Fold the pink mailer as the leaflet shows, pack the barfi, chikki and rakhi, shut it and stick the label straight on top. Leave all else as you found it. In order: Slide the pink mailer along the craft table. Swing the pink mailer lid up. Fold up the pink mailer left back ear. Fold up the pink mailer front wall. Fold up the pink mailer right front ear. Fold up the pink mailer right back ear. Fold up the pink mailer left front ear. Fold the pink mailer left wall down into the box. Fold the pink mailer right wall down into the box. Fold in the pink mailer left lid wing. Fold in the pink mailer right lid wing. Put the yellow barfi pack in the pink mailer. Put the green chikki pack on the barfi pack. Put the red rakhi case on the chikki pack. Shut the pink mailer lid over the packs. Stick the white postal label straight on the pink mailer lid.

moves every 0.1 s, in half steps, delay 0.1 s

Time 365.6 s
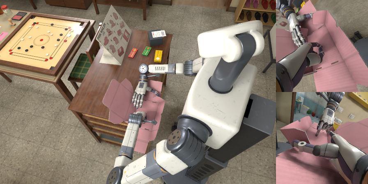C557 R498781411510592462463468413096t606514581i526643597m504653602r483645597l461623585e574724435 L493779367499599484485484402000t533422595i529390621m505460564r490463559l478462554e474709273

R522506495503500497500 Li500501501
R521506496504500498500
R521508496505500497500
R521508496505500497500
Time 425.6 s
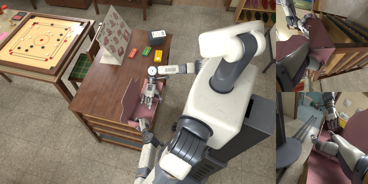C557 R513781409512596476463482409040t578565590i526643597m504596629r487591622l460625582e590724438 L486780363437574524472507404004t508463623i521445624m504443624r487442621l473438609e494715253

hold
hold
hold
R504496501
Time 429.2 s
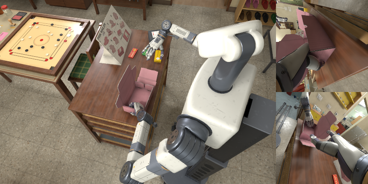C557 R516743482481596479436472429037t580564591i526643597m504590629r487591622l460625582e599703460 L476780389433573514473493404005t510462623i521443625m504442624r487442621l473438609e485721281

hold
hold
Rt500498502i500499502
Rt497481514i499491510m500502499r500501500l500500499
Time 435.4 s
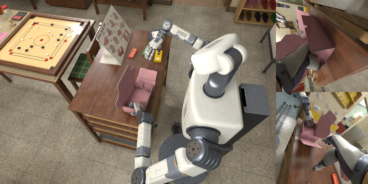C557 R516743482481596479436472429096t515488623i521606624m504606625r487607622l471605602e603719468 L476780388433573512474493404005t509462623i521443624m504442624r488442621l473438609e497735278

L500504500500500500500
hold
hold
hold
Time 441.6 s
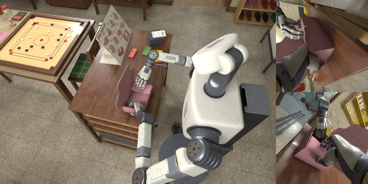C557 R495766434468592477470467411049t516515625i521577625m504580626r487575622l473577609e593737455 L476780389433573513474493404005t509463623i520444625m504443624r487444620l473438609e498735278

R487514494536508519500
R487518494537506518500t499506499
R485522496538504513500t499505500i500501500
R485520496532500508500t499504500m500501500
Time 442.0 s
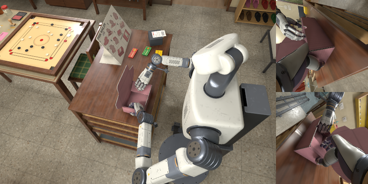C557 R492769434455589506467490406048t516515624i521576625m504580626r487575622l473577609e598738452 L476780388432573512475493403005t509463623i520444625m503443624r488444620l473438609e498735278

R491514498517500504500t499503500i500501500 Li501507497m501501499r500501500
R494506501
Rt500507499i500499500
Rt500510499i500498500m500499499 L502512501
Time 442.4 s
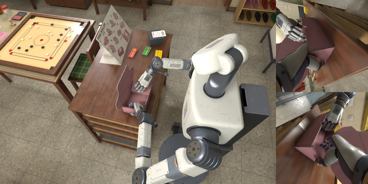C557 R491770434453587516467500406051t516513625i521578625m504581626r487575622l473577609e598738452 L476780388432573513475493403005t509463623i521444624m504443623r488443620l473438609e498735278

R496506502t500513499i500495500m500498500
R489514507500494497500t501521497i500491499m500496499 L502510501i500506498m500502500
R482522509498490496500t501522496i500490498
R484528510498492493500t501523495i500490498m500495499r500499499l500498500
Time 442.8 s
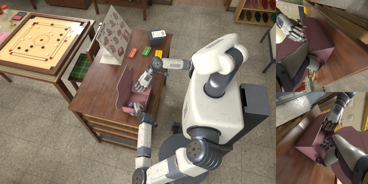C557 R490771434453587516468500405047t516515624i521577625m504579625r487575622l473577609e598738452 L476780388432572513475493403005t509463624i521444624m504443623r488444621l473438609e498735278

R489530507496496492500t501523495i500491499m500495500r500497499l500497500
R495530503496498489500t502523495i500493499
R496528502496498489500t503523494i499493499m500496499r500497500l500497500
R497520503t504524494i500494499m500496499r500497500l500497500
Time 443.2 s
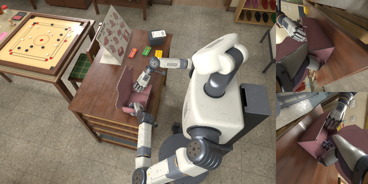C557 R489776437456589513472500404032t514523623i521567624m504573624r487573621l473574609e594737454 L476780388432572512475493403005t509463624i521444624m504443624r488444621l473438609e498735278

R497514503t505525493i500494499m500496499r500497500l500497500
R500510503t505525493i500494499m500496499r500497500l500497500
R500510503i500493499m500497500
R502512504t505523493i499491498
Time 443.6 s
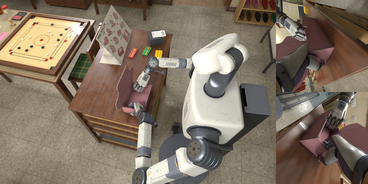C557 R489777438459590512472500404023t514529623i521566624m504568623r487569621l472571609e593737455 L476780388432572512475493403005t509463624i521444624m504443624r488444621l473438609e498735278

R501512506t506525492i499487497m500497500r500498500l500498500
R502512507t506525491i499485495m500496499r500497500l500497500
R501514508t506525491i500483495m500495499r500497500l500497500
R501514508i500482495
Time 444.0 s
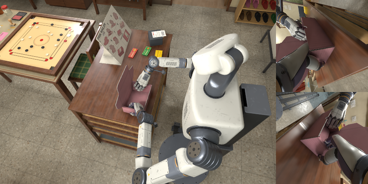C557 R490777439458590512472500404020t514532623i520567624m504566623r487566621l472568609e594737455 L476780388432573513475493403005t509463624i521444624m504443624r488444621l473438609e498735278

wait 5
Rt507523491m500495498
hold
hold
hold
hold
Rt508522492
hold
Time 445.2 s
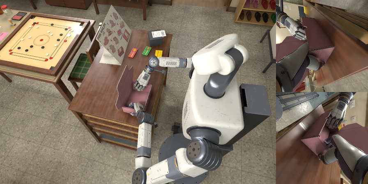C557 R490777439458590511472499404019t514533623i520567625m504566624r487565621l472567609e594737456 L476780388432573513475493403005t509463624i521444624m504443624r488444621l473438609e498735278

hold
hold
hold
R502514504500502497500
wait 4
Rt509522492i500482494m500495498
hold
hold
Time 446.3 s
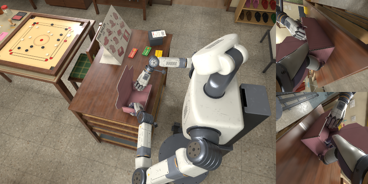C557 R490777439458590511472499404019t514533623i520567625m504566623r487565621l472567609e594737455 L476780388432573513475493403005t509463624i521444624m504443624r488444621l473438609e498735278

hold
hold
hold
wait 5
Rt510522492m500494498
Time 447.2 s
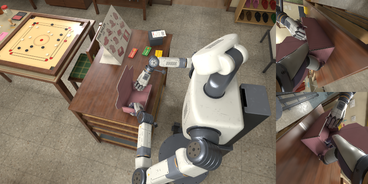C557 R490777439458590511472499404019t514533623i520567625m504566623r487565621l472567609e594737455 L476780388432573513475493403005t509463624i521444624m504443624r488444621l473438609e498735278

hold
Lm500503498
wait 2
R502510504
R502506504
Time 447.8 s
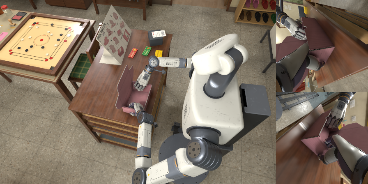C557 R490777439458590511472499404018t515533623i520566624m504565623r487565621l472567609e594737455 L476780388432573513475493403005t509463624i521444624m504443623r488444621l473438609e498735278

R501504506
R502500504t509524491i499481494m500493497r500497500l500497500
R500500503
hold
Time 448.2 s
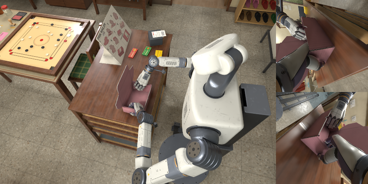C557 R490777439459590512472500404015t517534623i521565624m504564623r487564621l472566609e594736456 L476780388432573513475493403005t509463624i521444624m504443623r488444621l473438609e498735278

hold
hold
Rt506522491m500496499r500498500l500499500
Rl500498500
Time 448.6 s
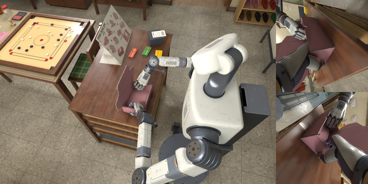C557 R490777440459591512472500404009t518536623i520560623m504560621r487562621l472564609e594736456 L476780388432573513475493404005t509463624i521444624m504443623r488444621l473438609e498735278

Rt505522491
Rt505523491i501488496
Rm500497499r500499500l500499500 Lt503478491i500505499m500502499
Rt504522491i500489497
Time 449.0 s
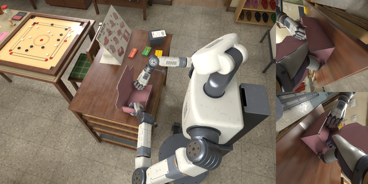C557 R490777440459590512472500404005t518537623i521557623m504558621r487560621l472562609e594736456 L476780388432573513475493404005t509463624i521444624m504443623r488444621l473438609e498735278

Ri499488496m500496500r500498500l500499500
R498502496499500507500m501499501l500499500
R498504496500500518500t503521491
R497504497502500530500e539516462
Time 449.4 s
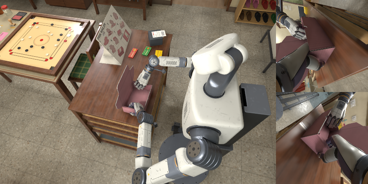C557 R490777440456589512472499404005t518538623i520556624m504558622r487558621l472561609e596736455 L476780388433573513475493404005t509463624i521444625m504443623r488444621l473438609e498735278

R497504497502500533500i500490496m500498499
R494504498502502535500t503521492
R493504499502502535500t503520492
R494502498503502528500i499491496r501496499
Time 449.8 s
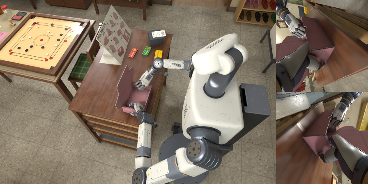C557 R489777440438577514472495404005t518537623i521556624m504558623r487559622l472560609e604739446 L476780388432573513475493403005t509463624i521444625m504443623r488444621l473438609e498735278

R496502499
R496502499499500507500t502520492
Ri499492497
R496500499499500502500m500497498r500496498
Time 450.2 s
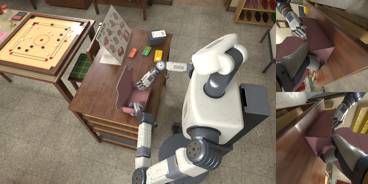C557 R489777440431571515472493404005t518537623i521556623m504558623r488558622l472561609e606740444 L476780388432573512475493403005t509463624i521444625m504443623r488444621l473438609e498735278

hold
hold
Rt501520492
R494506498m500496498
R494512498i500492497
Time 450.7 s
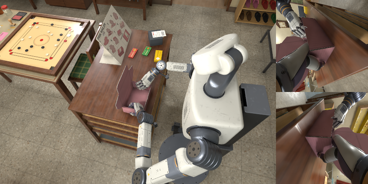C557 R489777440431571515472493404005t518537623i520556623m504558622r488558622l472561609e606740444 L476780388432573512475493403005t509463624i521444625m504443623r488444621l473438609e498735278

R496516499
R496522499
R496526499
R496528499l500499500
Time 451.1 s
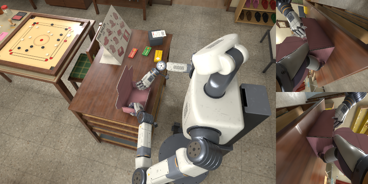C557 R489777440430570516472493404005t516538623i521556623m504558622r488558621l472561609e606740443 L476780388432573512475493403005t509463623i521444625m504443623r488444621l473438609e498735278

R496532499t503523490m500499501r500497499
R494536501l501499500
R494536501i500492497l501499500
R494536501
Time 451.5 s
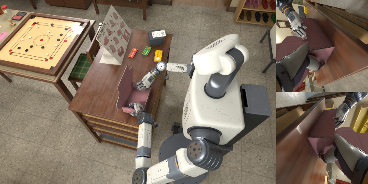C557 R489778440431570516471493404005t512538623i521556623m504558623r487559621l472560609e606740443 L476780388432572512475493403005t509463623i521444625m504443623r488444621l473438609e498735278

hold
hold
L501512506
hold
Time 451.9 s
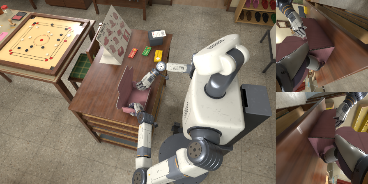C557 R489779440432571516471493405005t511538622i521556623m504558624r487559621l472560609e605740443 L476780388432572512475493403005t509463623i521444625m504443623r488444621l473438609e498735278

hold
R493530496506498502500t507526488i499489496m500497499r501496499l501498500
R492524494517498498500t507527487m500497498
R492522491525498495500i499489495
R490520487529498496500 Lm500501500r499501499
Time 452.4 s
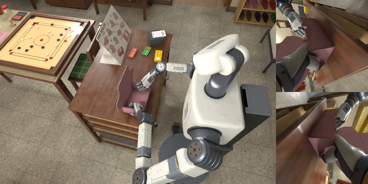C557 R489779440433572521471501404004t511538622i520556624m504558623r488558621l473559609e605740444 L476780388432573512475493403005t509464624i521444625m504443623r488444621l473438609e498735278

R490518487524498496500r500497499l500501500 L500512503
R490518490515498497500
Rt507529487
Rl500499500 L502510504r500500501
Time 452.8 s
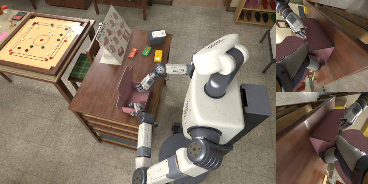C557 R489779440435569531471515405005t512536623i520555623m504556622r488555620l473559609e605740444 L476780388432573512475493403005t509464624i521445625m504443624r487444620l473438609e498735278

Rr500501500
hold
Rl500501500
Rr500499500 L496502502500500500500t502482494i500504499r501501500
R495518493 L497500503t500494498i500501500m500501500r500501500
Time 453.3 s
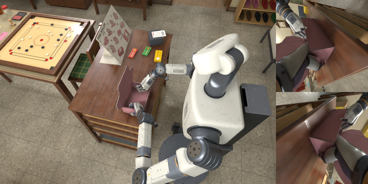C557 R489779440434569531472515405005t512536623i519555623m504556622r488555620l473559609e605740444 L476779388432573512476493403005t509463624i521444625m504443624r487444621l473438609e498735278

L501498506500504497500t500501500i500499500m500499500r500499500l500499500
R497520495r500501500l500499500 Lt500503500i500497500m500497500r499496500l500496500
L503496505t500504500i500495500m500494500r500494500l500494500
L506482502t503510499i500488500m500489501r500491500l500490500
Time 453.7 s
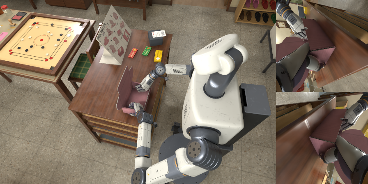C557 R488779439434569530472515405005t512537623i519556623m504556622r488555620l473559609e605741443 L476779388433573512474493404014t510469624i521441625m504440624r487440621l473434609e497735278

Rr500498500 L510466500t505510499r500490500l500493500
L513456497t506509499m500493501r500492500
L515450494t503502501
Rr500501500l500501500 L520432482501500498500
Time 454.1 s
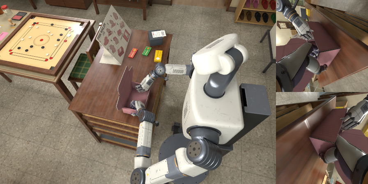C557 R488779439434569530472515405005t511537623i519556623m504556622r487555621l473559609e605741443 L479772388433573513474493404033t515479623i521431625m504431625r487431621l473428609e496734278

L522416469505500494500t500497501i500499501
L513422462510500482500
L497438459514500473500
Rr500499500l500499500 L484456459517502467500
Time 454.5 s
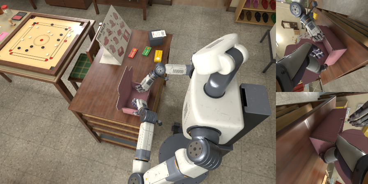C557 R488779439434569530472515405005t511537623i519556623m504557622r487556621l473559609e604741443 L483756381441579518473502404031t515476625i521430626m504430625r487430621l473428609e493728269

L480466461519502467500
L479470462521502465500
L479470462521502465500
L479470462521502465500
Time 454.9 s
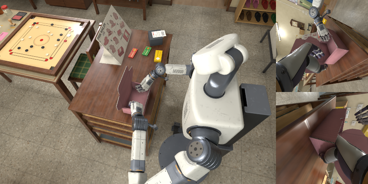C557 R488779439434569530472515405005t511537623i519556623m504557622r487555621l473558609e605741443 L481750375458586529474519405031t515476625i521430626m504430625r487430621l473428609e493721259

L479470462519502464500
L481472464519502464500
L478472464518502466500
L479472462521500465500
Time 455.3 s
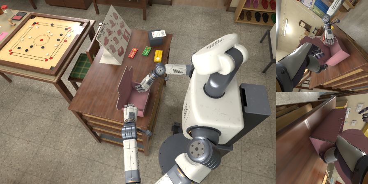C557 R488779439434569530472515405005t511537623i519556623m504557622r487555621l473558609e605741443 L478743366482589542480539410031t515476625i521430626m504430625r487430621l473428609e494708244

L476472463521500465500
L479472462519502464500
L481474466519502467500
L488482480513502477500e519508487
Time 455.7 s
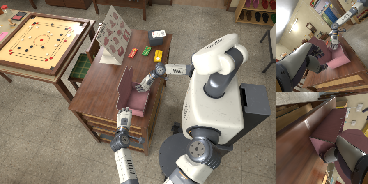C557 R488779439434569530472515405005t511537623i519556623m504557622r487555621l473558609e605741443 L475737359502584554490554417031t515476625i521430626m504430625r487430621l473428609e499708238

hold
L497500500
L499504502
hold
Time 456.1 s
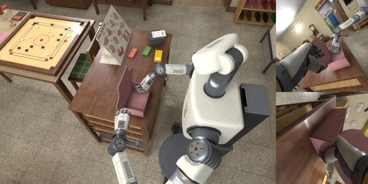C557 R488779439434569530472515405005t511537623i519556623m504557622r487555621l473558609e605740443 L475736358505582556492557418031t515476625i521430626m504430625r487430621l473428609e500708237

hold
hold
L496504502
L494504501
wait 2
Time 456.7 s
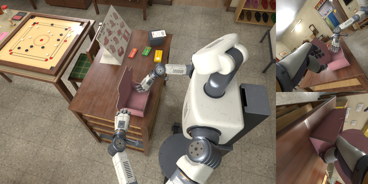C557 R488779439434569530472515405005t511537623i519556623m504557622r487555621l473558609e605740443 L475736358505582556492557418031t515476625i521430626m504430625r487430621l473428609e500708237

hold
Le506512502
Le515532507
Le524550512
Le527558517
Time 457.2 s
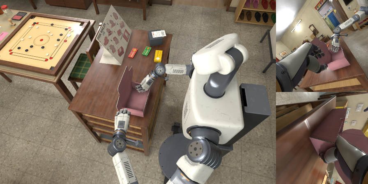C557 R488779439434569530472515405005t511537623i519556623m504557622r487555621l473558609e605741443 L475736358505582556492557418031t515476625i521430626m504430625r487430621l473428609e503713238

Le531560522
Le533560527
Le534562531
Le535564536
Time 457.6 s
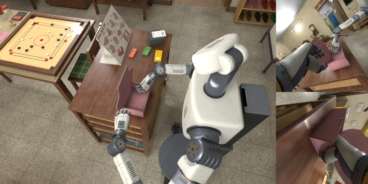C557 R488779439434569530472515405005t511537623i519556623m504557622r487555621l473558609e605741443 L475736358505582557492557418031t515476625i521430626m504430625r487430621l473428609e509725244

Le537564543
Le536560548
Le525542536
hold
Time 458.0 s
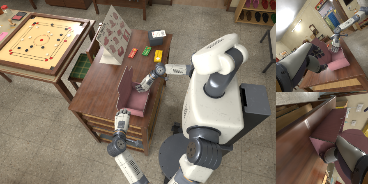C557 R488779439434569530472515405005t511537623i519556623m504557622r487555621l473558609e605741443 L475736358505582557492557418031t515476625i521430626m504430625r487430621l473428609e515736252

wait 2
R498518499
R498516499
Re498516499 L496500502e493512499
Re499528502 Le487520500
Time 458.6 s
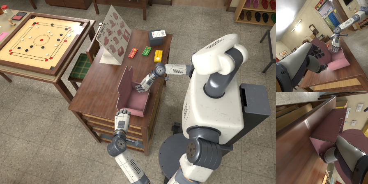C557 R488779439434569530472515405005t511537623i519556623m504557622r487556621l473558609e604741444 L475736358505582556492557418031t515476625i521430626m504430625r487430621l473428609e515737252

Rr500501500l500501500e498536506 Le483526499
Re498534506 L497500500e483524499
R498518499e498530506 Le487524500
Rr500499499e499524504 L497502500e489520501
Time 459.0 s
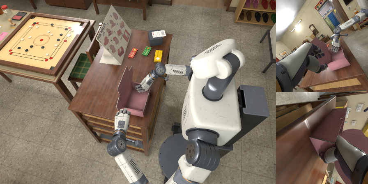C557 R488779439434569530472515405005t511537623i519556623m504557622r487556621l473559609e604748445 L475736358505582556492557418031t515476625i521430626m504430625r487430621l473428609e512742252

Le494512501
Rr501498499
hold
hold
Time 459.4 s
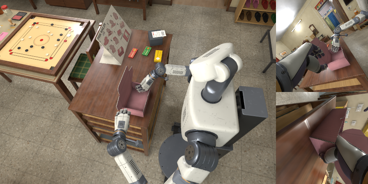C557 R488779439434569530472515405005t511537623i519556623m504557622r488556620l473559609e604749446 L475736358505582556492557418031t515476625i521430626m504430625r487430621l473428609e511744252

hold
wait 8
L488500505509490489500t500510500i500490500m500490501r500490500l500492500
L481500508518482478500t500515500i500485500m500485501r500487501l500485500
L477500509523478472500m500487500r500487500
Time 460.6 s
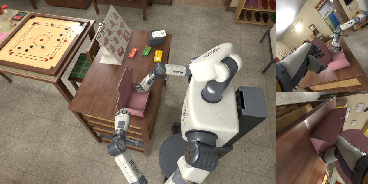C557 R488779439434569530472515405005t511537623i519556623m504557622r488555620l473559609e604749446 L474736358506581558495558419034t515478625i521428626m504429625r487428621l473426609e512744252

L477498509522478474500l500493500
L478498511522478474500
L478500511522478474500
L478500511523478472500
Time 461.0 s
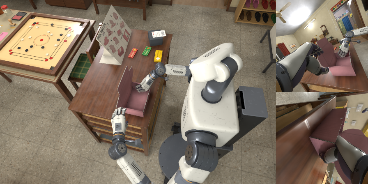C557 R488779439434569530472515405005t511537623i519556623m504557622r488555620l473559609e604749446 L471735361510570571518569430060t515491625i521415626m504416625r487416621l473413609e518749254

L478498511523478472500
L478500511522478474500
L478500511522478474500
L478500511522478474500
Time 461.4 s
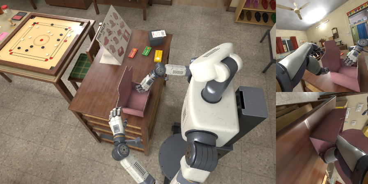C557 R488779439434569530472515405005t511537623i519556623m504557622r488555620l473559609e604749446 L466734363510554583544573448061t515491625i521415626m504416625r487415621l473413609e527755259

L481500510522478474500
L481498510522476474500
L480498512523476472500
L480500512523478472500
